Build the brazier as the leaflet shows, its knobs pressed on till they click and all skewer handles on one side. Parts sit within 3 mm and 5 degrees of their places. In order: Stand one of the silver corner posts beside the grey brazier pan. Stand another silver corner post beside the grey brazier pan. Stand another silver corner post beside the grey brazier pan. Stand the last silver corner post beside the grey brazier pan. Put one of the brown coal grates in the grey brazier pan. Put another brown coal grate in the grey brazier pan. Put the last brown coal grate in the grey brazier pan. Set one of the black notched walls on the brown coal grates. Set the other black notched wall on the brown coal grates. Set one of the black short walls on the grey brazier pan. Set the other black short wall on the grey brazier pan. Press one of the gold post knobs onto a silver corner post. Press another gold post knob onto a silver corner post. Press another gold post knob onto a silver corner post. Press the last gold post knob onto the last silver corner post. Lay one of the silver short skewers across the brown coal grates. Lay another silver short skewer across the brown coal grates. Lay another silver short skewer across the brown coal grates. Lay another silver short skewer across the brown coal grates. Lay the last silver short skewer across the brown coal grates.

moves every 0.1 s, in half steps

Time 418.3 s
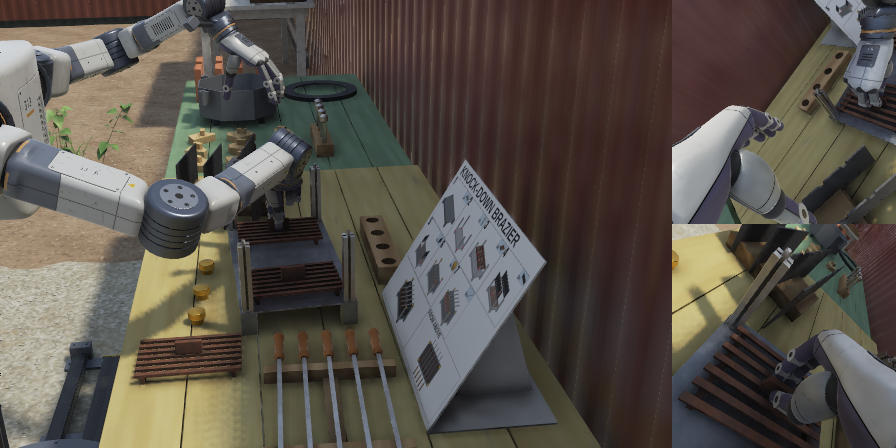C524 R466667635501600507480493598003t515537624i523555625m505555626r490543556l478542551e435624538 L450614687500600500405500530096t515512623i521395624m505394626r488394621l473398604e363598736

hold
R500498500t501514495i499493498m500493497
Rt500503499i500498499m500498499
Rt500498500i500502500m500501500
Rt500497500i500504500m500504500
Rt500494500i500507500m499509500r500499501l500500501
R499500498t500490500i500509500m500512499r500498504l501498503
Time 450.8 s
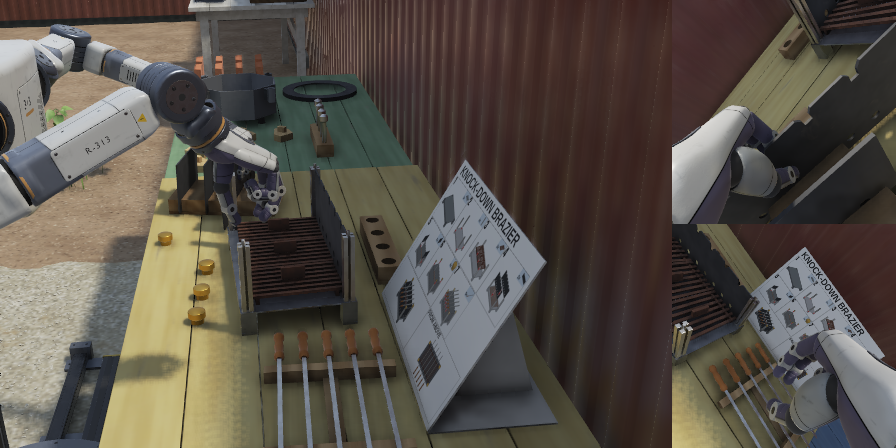C524 R467613518500600500584500554025t515527624i524566625m506566625r490540566l479539560e383594462 L437666708508600497405509529000t516462624i521447626m504449625r488450622l472449609e335595739

Lt505462477i498522487m501510494
L500500500t505465479
L500498500t505465480i500524488m501511495r501507496
L500490500i499525488
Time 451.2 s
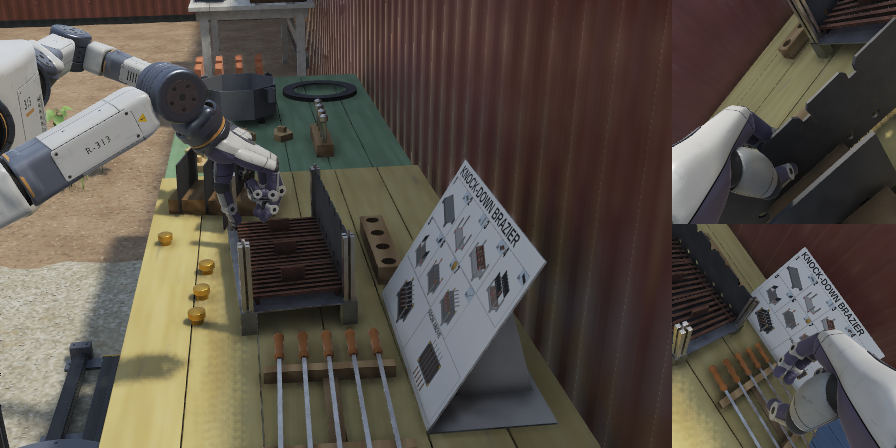C524 R467613518500600500584500554025t515527624i524566625m506566625r490540566l479539560e383594462 L437666708508600498405509529000t516459623i520447625m503449624r487452622l473451609e335596739

L500478500t504466481
L500460500t503465480m501511494r502505497
L499442498
L498418497
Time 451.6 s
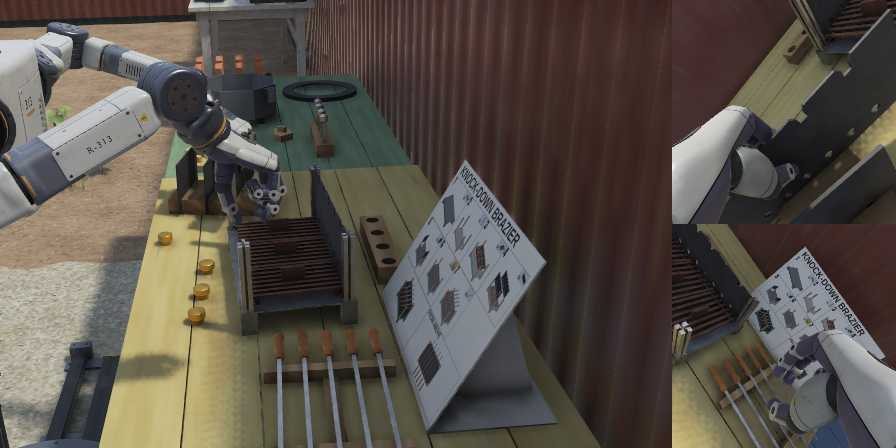C524 R467613518500600500584500554025t515527624i524566625m506566625r490540566l479539560e383594462 L437661709508600497405509529000t517460623i521447626m504450625r488453621l473451609e334594739

L499406498r500503498
L500398500
L499400498
L500398500
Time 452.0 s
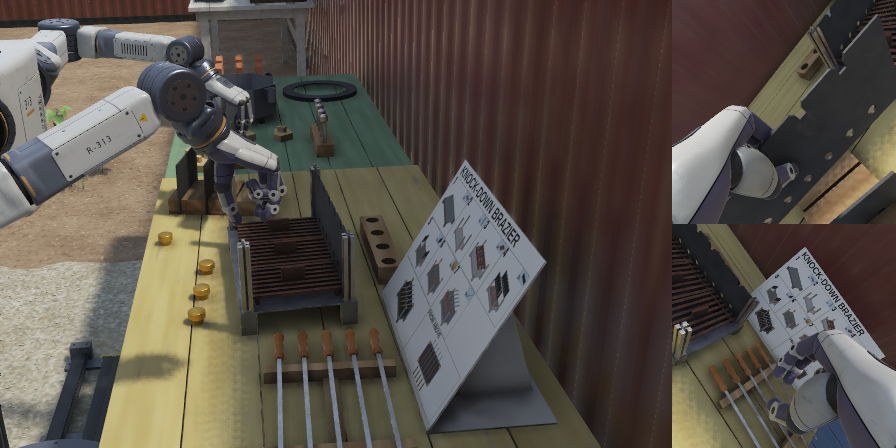C524 R467613518500600500584500554025t515527624i524566625m506566625r490540566l479539560e383594462 L437641708508600497405509529000t517460623i521447626m504451625r488454620l473451609e331591738

L499400498
L500412488500498500500
L501424474499498498500
L502436452500496496500
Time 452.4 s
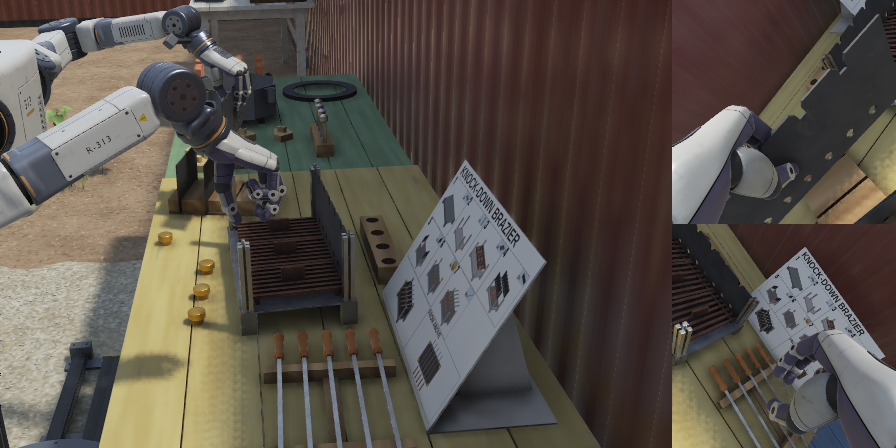C524 R467613518500600500584500554025t515527624i524566625m506566625r490540566l479539560e383594462 L438622705509600497405510528000t517460623i521447626m504451625r488454620l473451609e333591739

L503444433499496494500
L503454415500494493500t501465480i498525487r501502500
L504464407500492493500
Re502500499 L504474405499492491500e558516501
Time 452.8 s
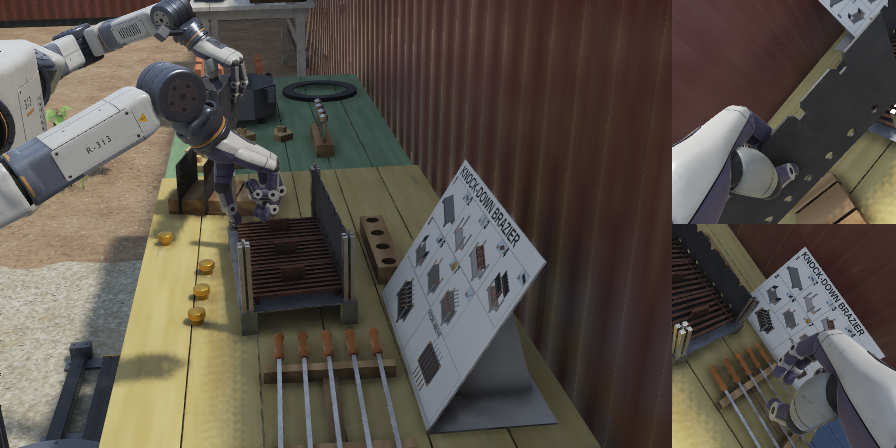C524 R467613518500600500584500554025t515527624i524566625m506566625r490540566l479539560e383594462 L439615687515599498404515523000t517460623i521447626m504450625r488453621l473451609e341595739

L503480403499494491500e568512497
L505482402501494490500
L504486400499492491500
L505490402499492491500
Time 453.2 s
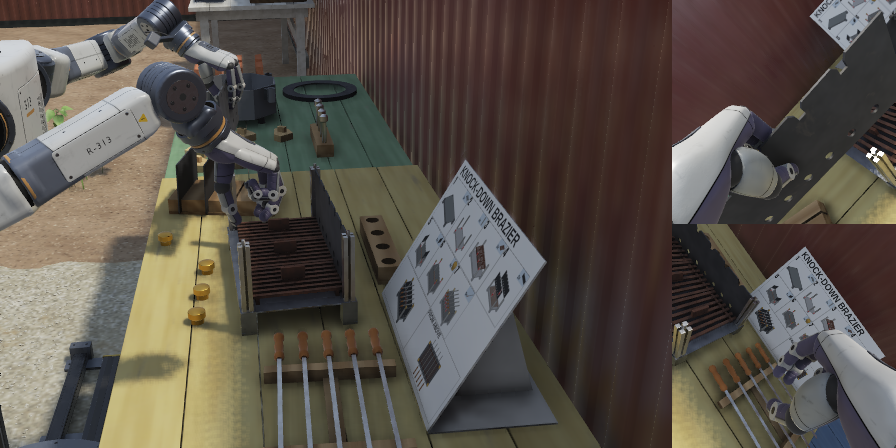C524 R467613518500600500584500554025t515527624i524566625m506566625r490540566l479539560e383594462 L440612667521598498404521518000t517460623i521447626m504450625r488453621l473451609e358599737

L504492400499494491500
L504494400501494490500
L503496403501492490500
L503496403501492490500e617500431
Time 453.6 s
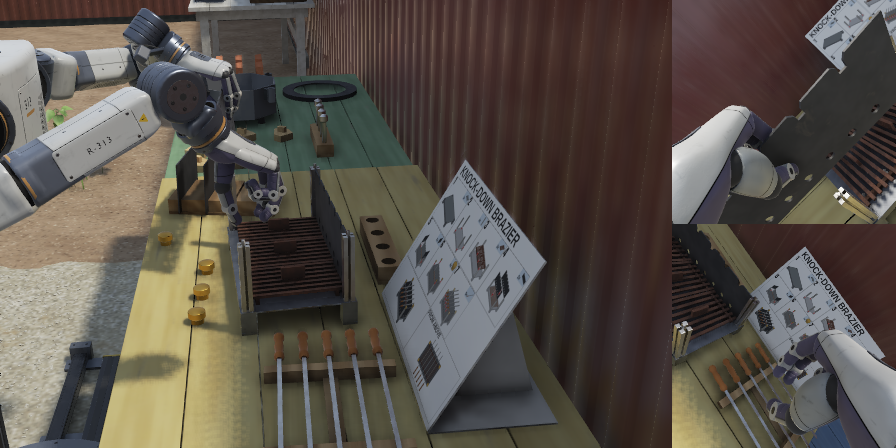C524 R467613518500600500584500554025t515527624i524566625m506566625r490540566l479539560e383594462 L441612646528596500405528513000t517460623i521447626m504450625r488453621l473451609e382603727

L503498403499492491500e611494421
L503500403501494490500
L502502401502494492500
L502504401502492492500e592478395
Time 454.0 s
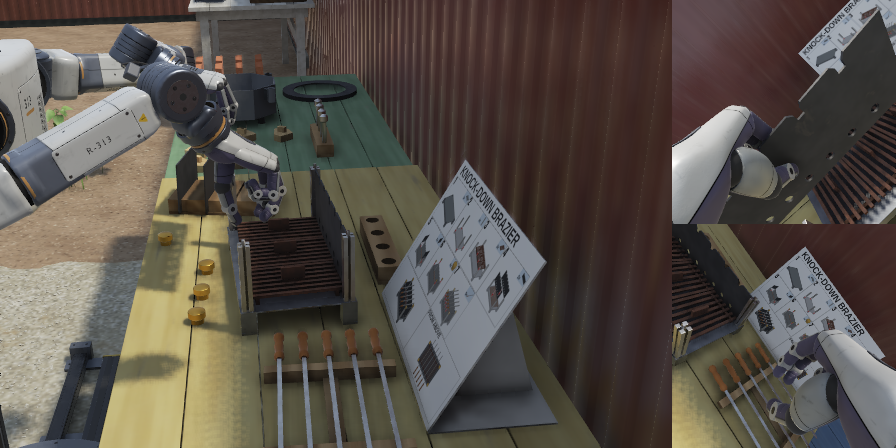C524 R467613518500600500584500554025t515527624i524566625m506566625r490540566l479539560e383594462 L443614626534594502406534509000t517460623i521447626m504450625r488453621l473451609e405603709

L502506401501492490500t500465480m501511493e577450402
L504506407501494490500e562434408
L501508416500494493500e547432414
L502510432500494493500e534444424
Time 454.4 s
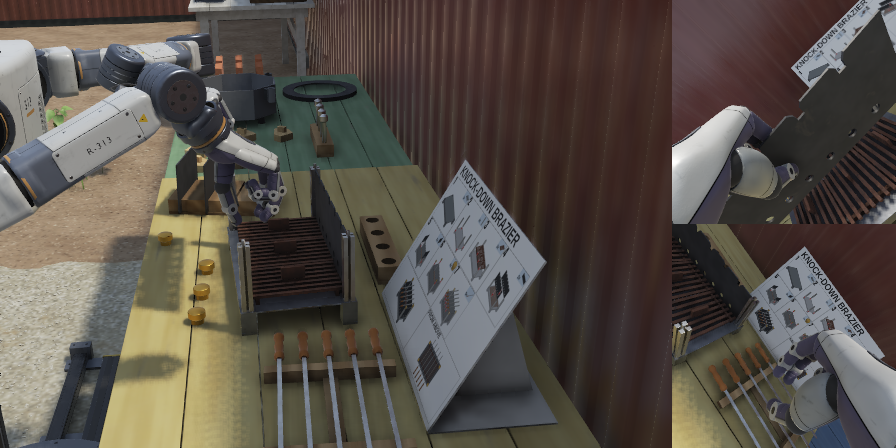C524 R467613518500600500584500554025t515527624i524566625m506566625r490540566l479539560e383594462 L444617607540592505408540504000t517460623i521447626m505450625r488453621l473451609e418591689

L500514449e521460441
L500512468501498497500e513474462
L499508482e506480478
L498502492e502488487
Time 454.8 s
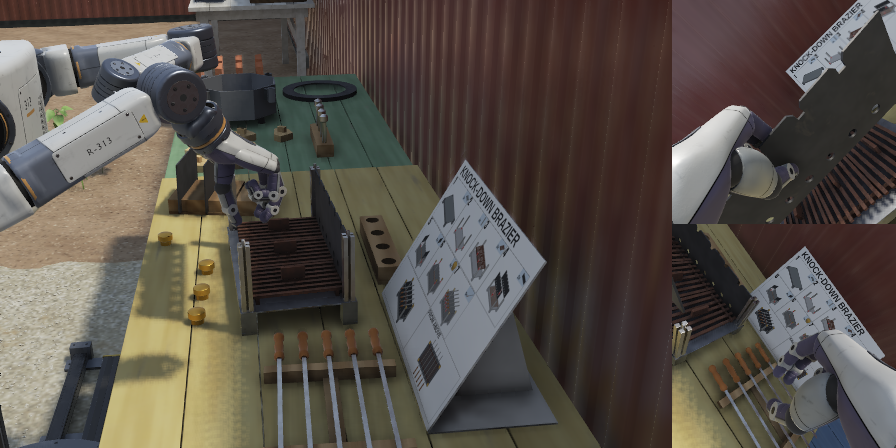C524 R467614518500600500584500554025t515527624i524566625m506566625r490540566l479539560e383594462 L444620601541591506409541503000t517460623i521447626m505450625r488453621l473451609e421585680

Le501494497
hold
hold
hold
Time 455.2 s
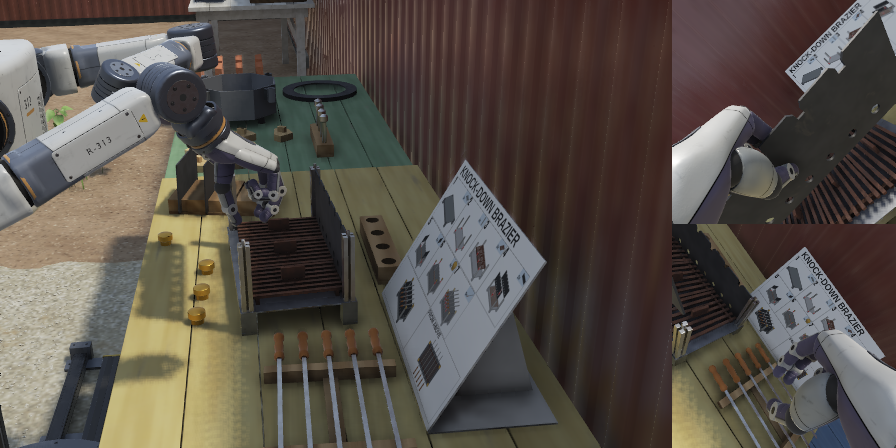C524 R467613518500600500584500554025t515527624i524566625m506566625r490540566l479539560e383594462 L444620601541591506409541503000t517460623i521447626m505451625r488453621l473451609e421585680

Lt499465480
L497494502
L497492502
hold
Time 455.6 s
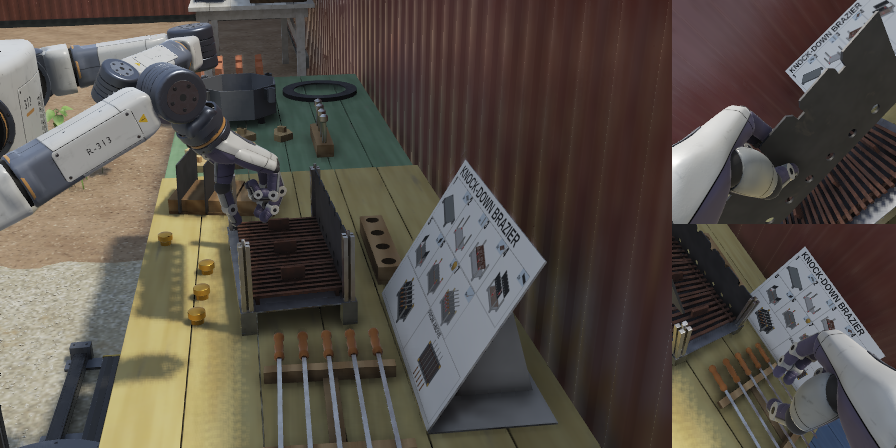C524 R467613518500600500584500554025t515527624i524566625m506566625r490540566l479539560e383594462 L444620601541591506409541503000t517460623i521447626m505451625r488453621l473451609e421585680

hold
hold
L497498499502500496500e500486496
L497502499506500494500e500478488
L499506498511502491500e501468486
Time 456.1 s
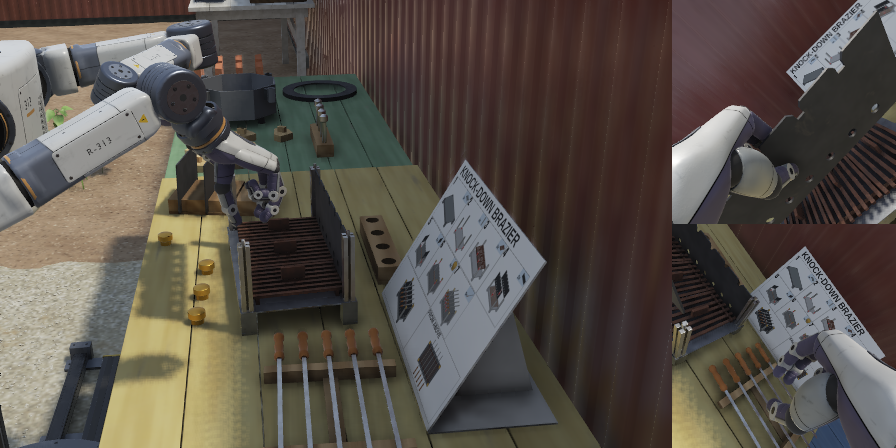C524 R467614518500600500584500554025t515527624i524566625m506566625r490540566l479539560e383594462 L444621601543590508410543504000t517460623i521447626m505451625r488453621l473451609e421583679

L501508497512504488500
L499510498510504489500e502488483
L497512499508502493500t498466481e503494489
L498510501e501498490
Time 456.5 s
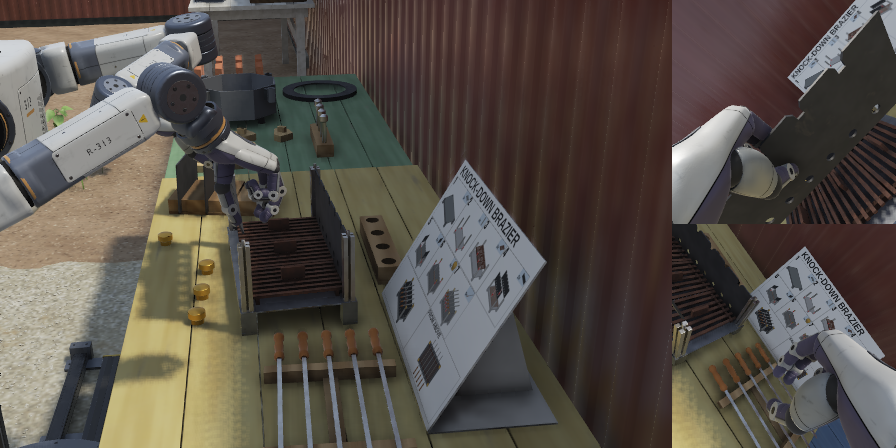C524 R467614518500600500584500554025t515527624i524566625m506566625r490540566l479539560e383594462 L445624601549586513413548509000t517460623i521447626m505451625r488453621l473451609e422580676

L497508499502500499500e501504495
Le501500497
hold
hold
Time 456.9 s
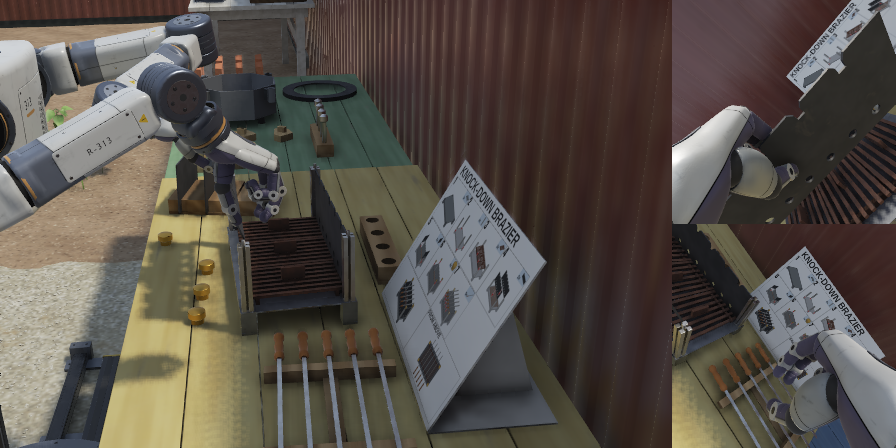C524 R467613518500600500584500554025t515527624i524566625m506566625r490540566l479539560e383594462 L445626601550586513413549509000t517460623i521447626m505451625r488453621l473451609e422581675

L497496499
L497498499501498497500
L496500500
L495500499
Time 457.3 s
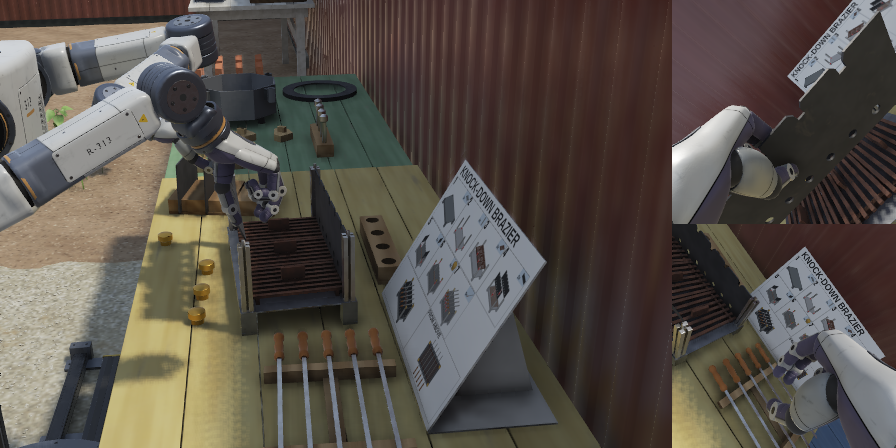C524 R467613518500600500584500554025t515527624i524566625m506566625r490540566l479539560e383594462 L445626601550585514414550509000t516460623i521448626m505451625r488453621l473451609e422581675

L493500500
L493500500
L493498500
L495496499498500501500
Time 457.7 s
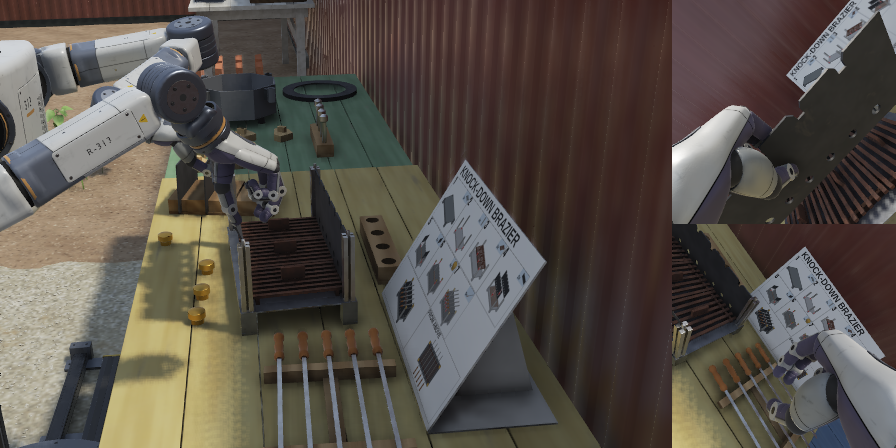C524 R467613518500600500584500554025t515527624i524566625m506566625r490540566l479539560e383594462 L444627601550585514414549509000t516460623i521448626m505451625r488453621l473451609e423582674

L505494501496500514500
L518492503496500525500
L525492506495500531500
L524494505492500530500e489500529
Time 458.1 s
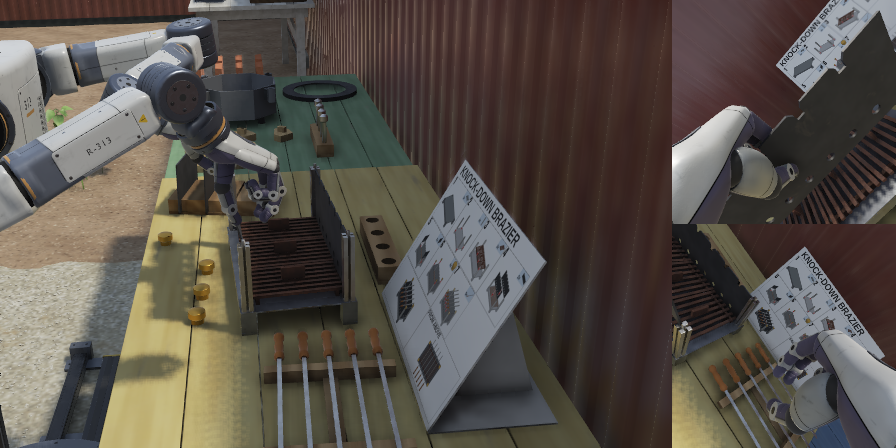C524 R467613518500600500584500554025t515527624i524566625m506566625r490540566l479539560e383594462 L446627601537592512407536508000t516460623i521447626m505451625r488453621l473451609e421583679

L513494502495500519500
hold
hold
hold
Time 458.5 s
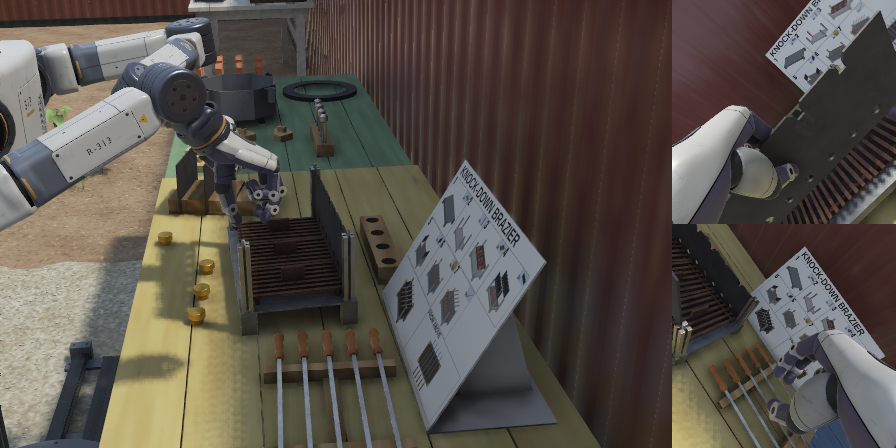C524 R467613518500600500584500554025t515527624i524566625m506566625r490540566l479539560e383594462 L448628602528595510404528507000t516460623i521447626m505450625r488453621l473451609e421583682

L503498501499500505500
L508502502498500513500
L511514503497500515500
L511524503497500515500
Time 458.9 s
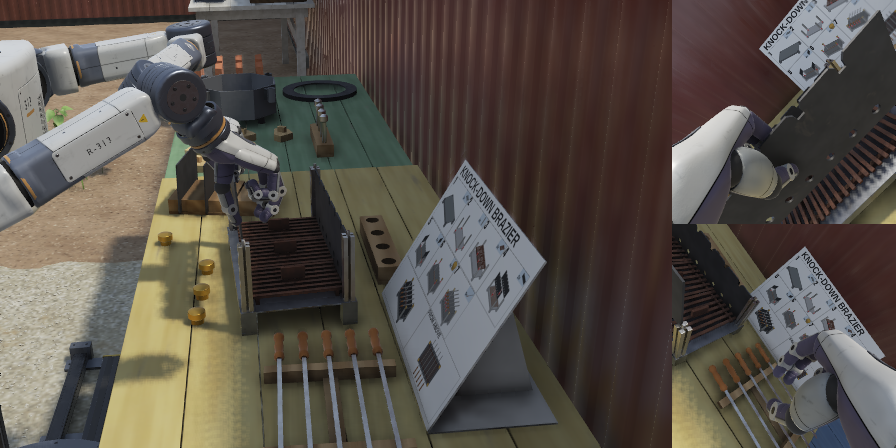C524 R467613518500600500584500554025t515527624i524566625m506566625r490540566l479539560e383594462 L449629602523597509403522506000t516460623i521447626m505450625r488453621l473451609e420585683

L505538501499500510500
L500548500
L497552499e502530496
L497552499e502528496
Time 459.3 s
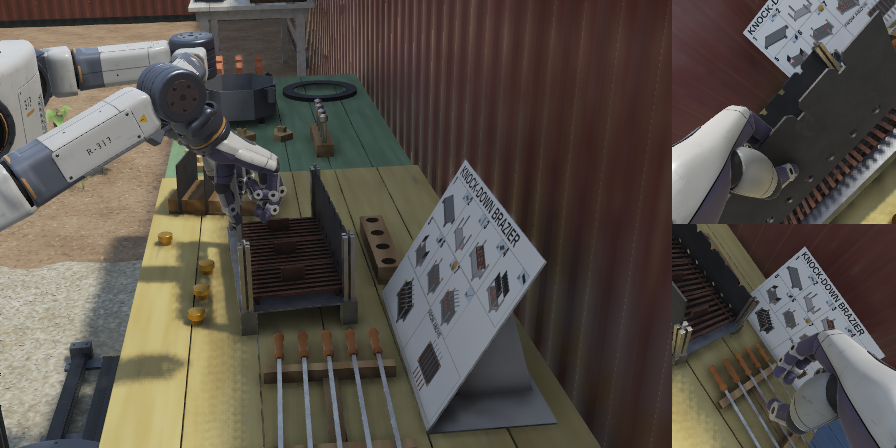C524 R467613518500600500584500554025t515527624i524566625m506566625r490540566l479539560e383594462 L450639602517598508402516506000t516460623i521447626m505450625r488453621l473451609e420591684

L499552498e501526495
Re500498500 L497552499t497466481e502526499
L498542501e500524496
L498534501e500518496
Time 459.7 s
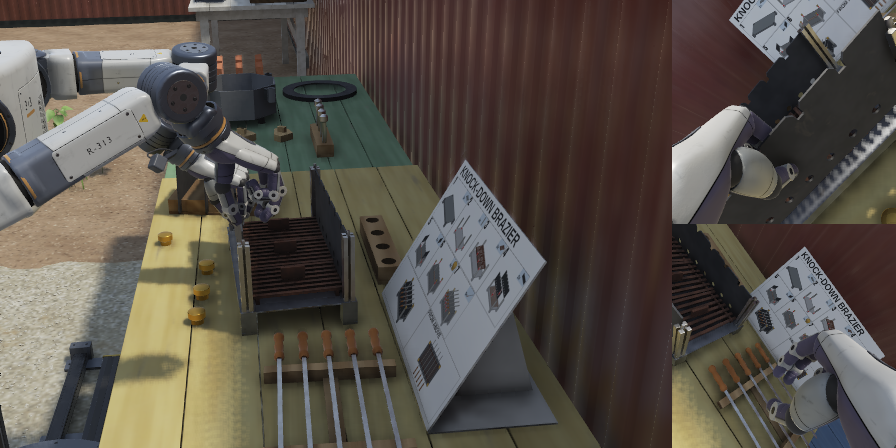C524 R467613518500600500584500554025t515527624i524566625m506566625r490540566l479539560e383594462 L450652602517598508402517506000t516460623i521447626m505450625r488453621l473451609e421597683

L497524499e500514500
L499512498e500510500
L500502500e500502500
Le500498500
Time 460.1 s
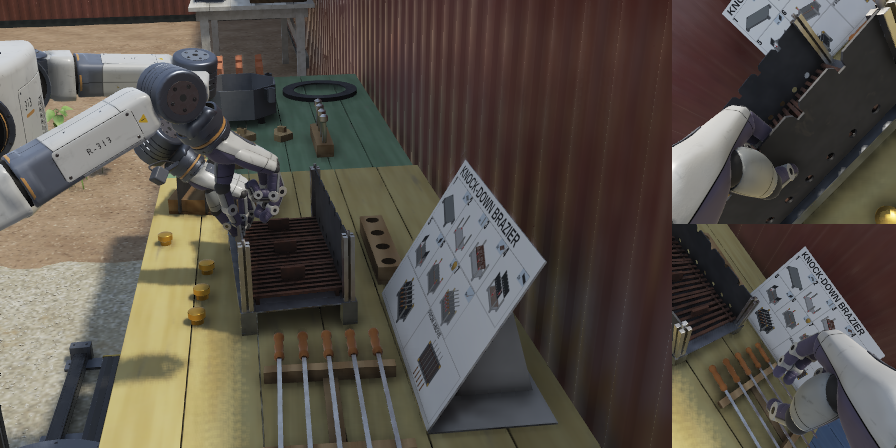C524 R467614518500600500584500554025t515527624i524566625m506566625r490540566l479539560e383594462 L450657602517598508402517506000t516460623i521447626m505450625r488453621l473451609e421600683

hold
L497494499
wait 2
L498496501t497482493i499513495m500506497r500501499
Lt501500500i500501500m500501500r500501500
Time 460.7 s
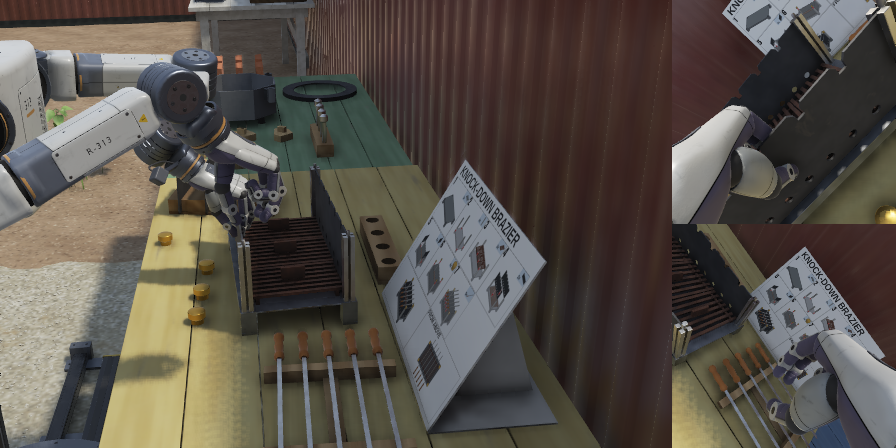C524 R467613518500600500584500554025t515527624i524566625m506566625r490540566l479539560e383594462 L450657602517598508402517506000t516461624i521447626m505450625r488453621l473451609e421600683

Lt500502500i500498500m500498500r500498500l500498500
Lt500503500i500496500m500496500r500496500l500495500
Lt499509499i500488499m500487499r500485500l500488500
Lt498512500i500486499m500486500l499484500
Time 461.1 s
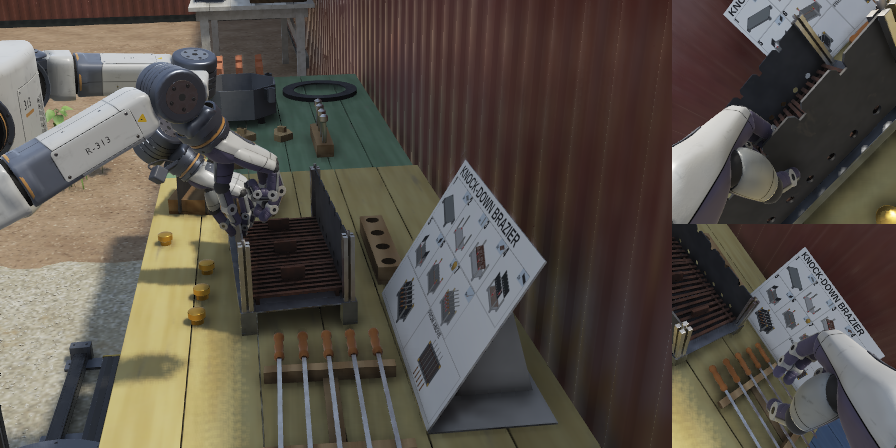C524 R467613518500600500584500554025t515527624i524566625m506566625r490540566l479539560e383594462 L450656602518598508402517506006t517465624i521443626m505445625r488448621l473446609e421600683

Lt499507500i500492499m500490500r500490500l500488500
Lt499502501m499496501r500493500l500493500
L500502500
Li500501500
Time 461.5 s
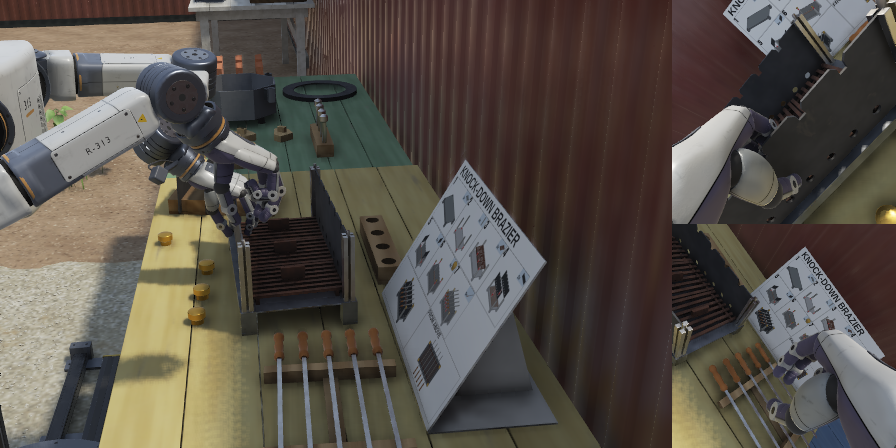C524 R467613518500600500584500554025t515527624i524566625m506566625r490540566l479539560e383594462 L450656602517598508402517506022t515472625i521434625m504435625r488435621l472433609e421600683

Ll500499500
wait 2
L500490500
L500474500
L500452500e501468502
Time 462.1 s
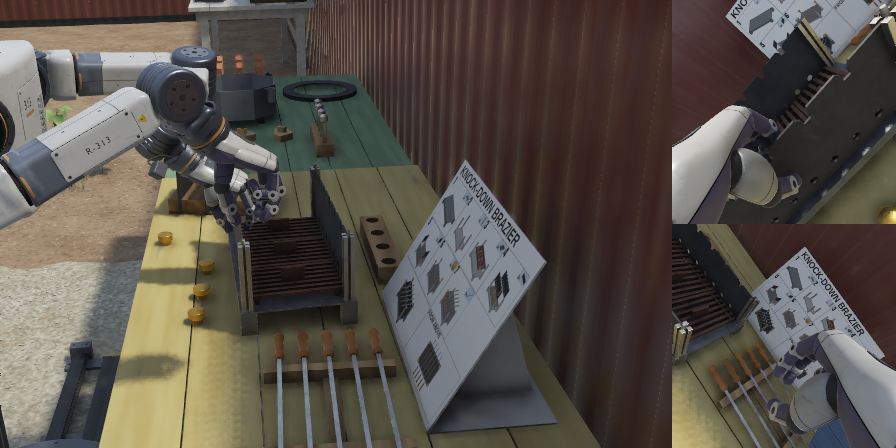C524 R467613518500600500584500554025t515527624i524566625m506566625r490540566l479539560e383594462 L450653602517598508402517506022t515472625i521435625m504435626r488434622l472433609e421599683

L500438500e501458502
L499438505
L496446514
L490460538498502501500
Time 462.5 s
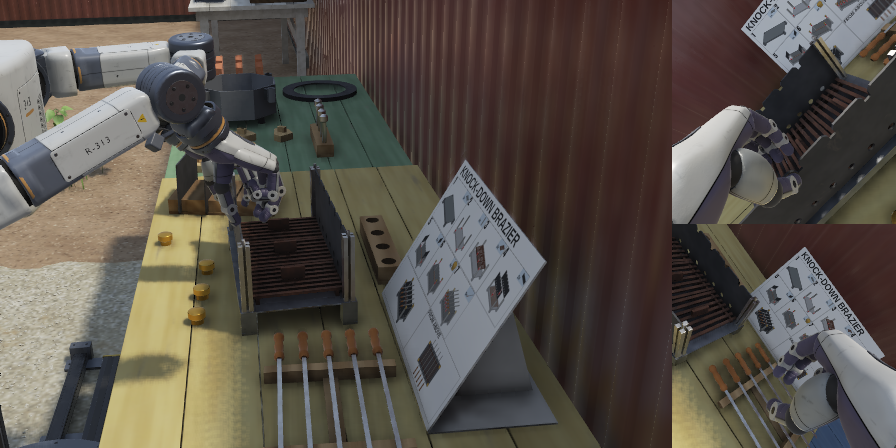C524 R467613518500600500584500554025t515527624i524566625m506566625r490540566l479539560e383594462 L450642603517598508402517506022t515472625i521435625m504435626r488434622l472433609e420591685

L483470566499504503500
L475478589498506504500e446484594
L473482600497508502500e428486607
L471486605497508502500e410492615
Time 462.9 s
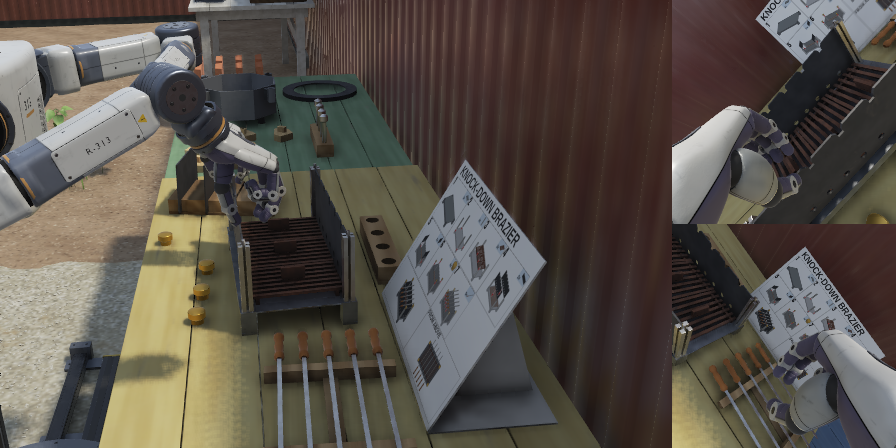C524 R467613518500600500584500554025t515527624i524566625m506566625r490540566l479539560e383594462 L445637620516599506402516510022t515472625i521435625m504435626r488434622l472433609e409588704

L471490608498508504500
L471494608498506504500
L472496607499506503500
L471502608499508503500e360504582
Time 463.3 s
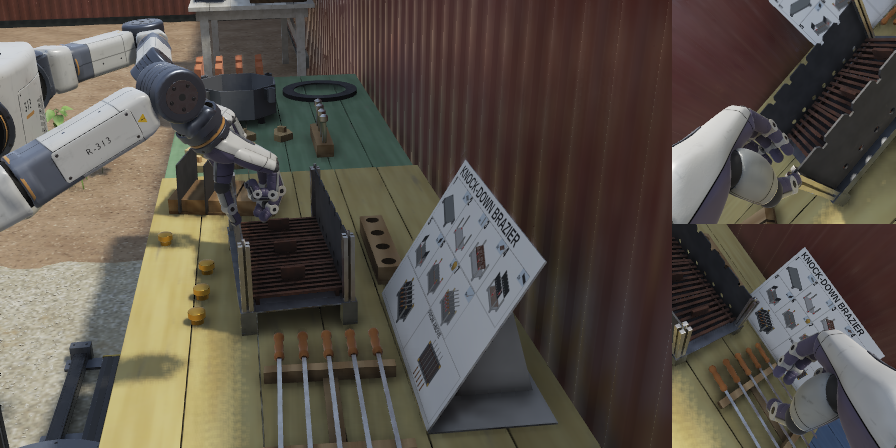C524 R467613518500600500584500554025t515527624i524566625m506566625r490540566l479539560e383594462 L439635643514599503402514515022t515472625i521435625m504435626r488434622l472433609e385590726

L471504608498508504500
L471506608498506504500
L470508606499506503500
L471508608499506503500
